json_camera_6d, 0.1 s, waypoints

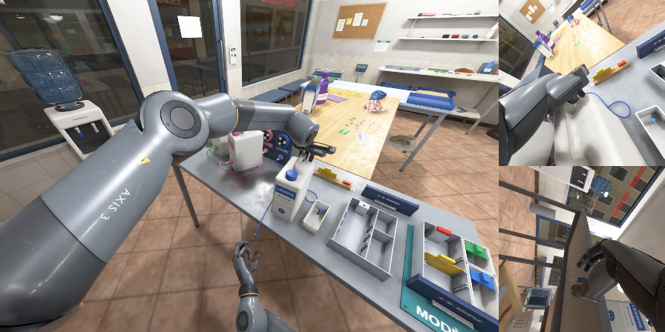R 7 342 679, 47 -36 80, -79 -59 20, 37, tips 16 19 124, 26 73 125, 6 73 122, -13 40 67. L 216 -4 648, 0 77 64, -51 55 -66, 0, tips 58 -90 67, 27 -87 124, 6 -88 124, -16 -89 121. Base. Camera 1476, 0 -77 -63
{"right": {"position": [0.007, 0.342, 0.679], "rotation": [-0.399, 0.724, 0.563, -0.785, -0.587, 0.199], "gripper": 0.037, "thumb": [0.016, 0.019, 0.124], "index": [0.026, 0.073, 0.125], "middle": [0.006, 0.073, 0.122], "ring": [-0.013, 0.040, 0.067]}, "left": {"position": [0.216, -0.004, 0.648], "rotation": [0.859, 0.325, -0.397, -0.513, 0.547, -0.661], "gripper": 0.000, "thumb": [0.058, -0.090, 0.067], "index": [0.027, -0.087, 0.124], "middle": [0.006, -0.088, 0.124], "ring": [-0.016, -0.089, 0.121]}, "base": [0.000, 0.000, 0.000]}

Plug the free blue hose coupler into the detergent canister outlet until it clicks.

{"right": {"position": [0.007, 0.335, 0.681], "rotation": [-0.397, 0.728, 0.559, -0.792, -0.580, 0.192], "gripper": 0.038, "thumb": [0.016, 0.019, 0.124], "index": [0.026, 0.073, 0.125], "middle": [0.006, 0.075, 0.124], "ring": [-0.013, 0.040, 0.067]}, "left": {"position": [0.216, -0.003, 0.649], "rotation": [0.860, 0.321, -0.398, -0.511, 0.549, -0.661], "gripper": 0.000, "thumb": [0.058, -0.090, 0.067], "index": [0.027, -0.087, 0.124], "middle": [0.006, -0.088, 0.124], "ring": [-0.016, -0.088, 0.121]}, "base": [-0.001, 0.000, 0.000]}
